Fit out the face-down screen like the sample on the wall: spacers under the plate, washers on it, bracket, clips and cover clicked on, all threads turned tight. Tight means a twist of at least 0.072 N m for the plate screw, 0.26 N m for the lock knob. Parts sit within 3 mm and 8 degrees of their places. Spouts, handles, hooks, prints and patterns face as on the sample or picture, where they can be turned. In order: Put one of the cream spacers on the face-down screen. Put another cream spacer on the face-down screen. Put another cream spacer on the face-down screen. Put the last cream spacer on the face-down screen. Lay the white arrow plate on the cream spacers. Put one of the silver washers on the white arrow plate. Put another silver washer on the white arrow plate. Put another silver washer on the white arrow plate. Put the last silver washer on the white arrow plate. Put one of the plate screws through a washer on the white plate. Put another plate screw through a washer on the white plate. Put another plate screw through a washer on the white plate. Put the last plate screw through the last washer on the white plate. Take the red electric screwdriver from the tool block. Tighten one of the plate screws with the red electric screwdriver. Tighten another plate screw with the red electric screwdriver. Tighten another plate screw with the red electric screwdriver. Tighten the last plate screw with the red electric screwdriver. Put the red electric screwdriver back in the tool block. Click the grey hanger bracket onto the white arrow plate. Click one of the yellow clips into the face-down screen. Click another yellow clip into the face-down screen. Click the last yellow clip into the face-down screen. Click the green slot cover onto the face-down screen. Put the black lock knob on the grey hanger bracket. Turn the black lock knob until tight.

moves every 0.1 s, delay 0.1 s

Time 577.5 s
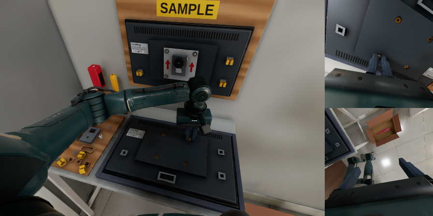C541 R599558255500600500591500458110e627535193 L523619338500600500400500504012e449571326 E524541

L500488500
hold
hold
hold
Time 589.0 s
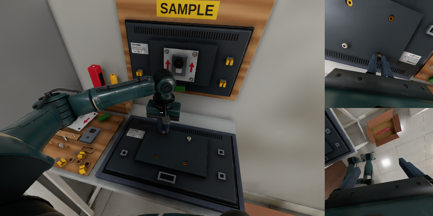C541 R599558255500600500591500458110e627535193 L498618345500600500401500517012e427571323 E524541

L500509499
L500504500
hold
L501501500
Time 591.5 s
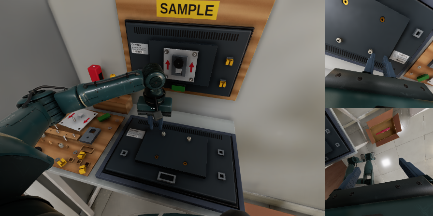C541 R599558255500600500591500458110e627535193 L488611344500600501400500506022e417568321 E524541

L439495495499480500500
L440498495500480500500
L440500495500480501500
L440501496499480501500
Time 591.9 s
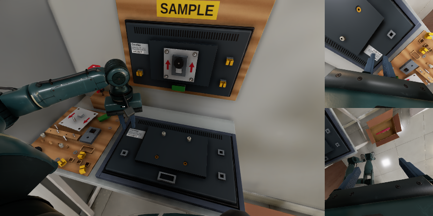C541 R599558255500600500591500458110e627535193 L463608342501600501403501477022e395560309 E524541

L440504496499480500500
L440506496500480500500
L440507495500479501500
L441508495500480501500
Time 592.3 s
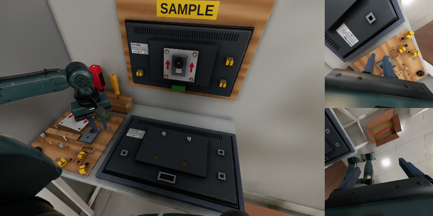C541 R599558255500600500591500458110e627535193 L437610340500600500414500449022e380546293 E524541

L441511496500480500500e489469470
L441514496500480500500e492476473
L445518497500482500500
L452521497500484500500
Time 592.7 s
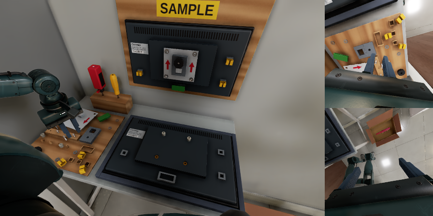C541 R599558255500600500591500458110e627535193 L412614338500600500433500426022e374532279 E524541

L468521497500489500500
L484517498500495501500
L494510500500498501500
hold
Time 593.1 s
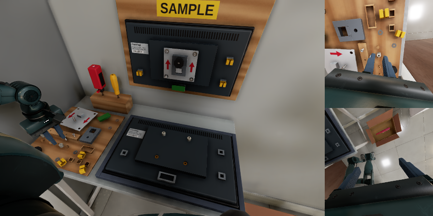C541 R599558255500600500591500458110e627535193 L397622337500600500446500416022e374529277 E524541

hold
hold
hold
L501507500
L501515500
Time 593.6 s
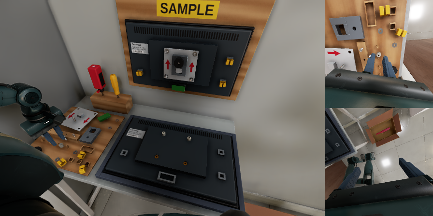C541 R599558255500600500591500458110e627535193 L397623337500600500447500415022e374529277 E524541

L500519499
L499517500
L500510500
L500503500
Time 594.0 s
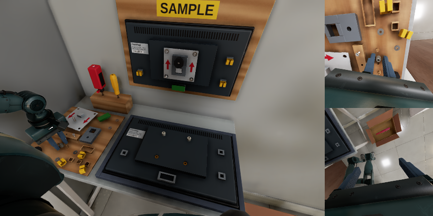C541 R599558255500600500591500458110e627535193 L397631337500600500447500415022e374533280 E524541

hold
L500500500500500500486
hold
hold
hold
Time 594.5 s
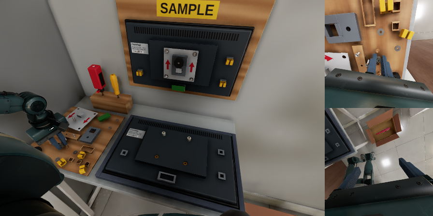C541 R599558255500600500591500458110e627535193 L397631337500600500447500415012e374533280 E524541

hold
L500500500500500500495
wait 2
L500493500
L501486500
L503482499500501500500
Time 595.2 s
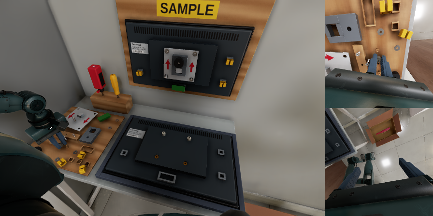C541 R599558255500600500591500458110e627535193 L397629337500600500447500415012e374532280 E524541

L509481498500502500500
L525478495500505500500
L541475492500507500500
L553478489499509500500
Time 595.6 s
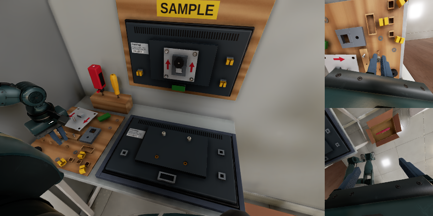C541 R599558255500600500591500458110e627535193 L405620336500600500442500418012e374529277 E524541

L558482488499511500500
L561485487500512499500
L562486487500511499500
L562489487500511500500
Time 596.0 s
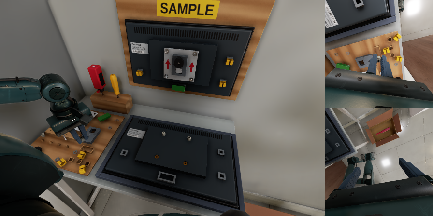C541 R599558255500600500591500458110e627535193 L433612330500600500429500430012e376537285 E524541

L562491488500511500500
L562493488500511500500e528542542
L562494488500511500500e537541544
L563494487500512500500
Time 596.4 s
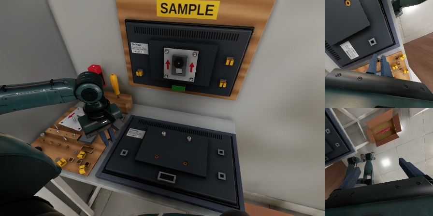C541 R599558255500600500591500458110e627535193 L456609325500600500420500441012e383551298 E524541

L563496487499512500500
L563498488500511499500
L563500487500511499500e562518532
L564501486500512499500e563504530
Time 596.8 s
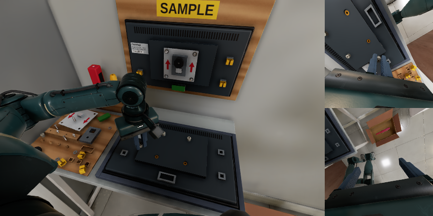C541 R599558255500600500591500458110e627535193 L483607320500600500411500455012e406567315 E524541

L563503487500512500500e563496526
L560508488500511500500e560500517
L553512489500509499500e552505508
L536515492500506499500e534509501
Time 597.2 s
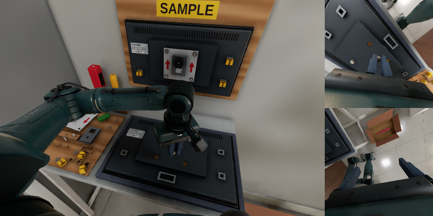C541 R599558255500600500591500458110e627535193 L511610314499600500404499472012e439568326 E524541

L519514496500504499500
L507509498
hold
L500501500
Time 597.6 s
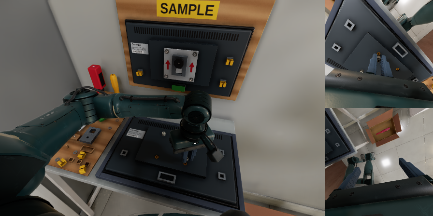C541 R599558255500600500591500458110e627535193 L517614313500600500403500475012e444570326 E524541

hold
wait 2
L499506500
L499513500
L500516500
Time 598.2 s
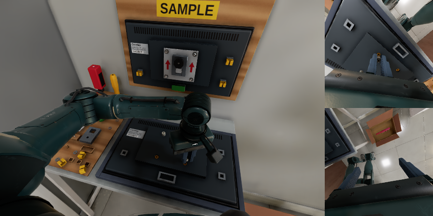C541 R599558255500600500591500458110e627535193 L517616313500600500403500475012e443571326 E524541

L500514500
L500509499
hold
hold
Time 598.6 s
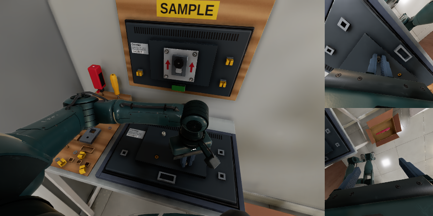C541 R599558255500600500591500458110e627535193 L516621313500600500403500475012e443573325 E524541

L501501501
hold
L500502500
L499502500
hold
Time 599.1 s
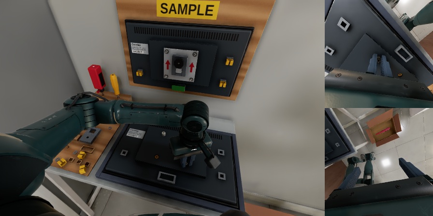C541 R599558255500600500591500458110e627535193 L517622313500600500403500475012e443574325 E524541

hold
hold
L499500501499500500510
hold
hold
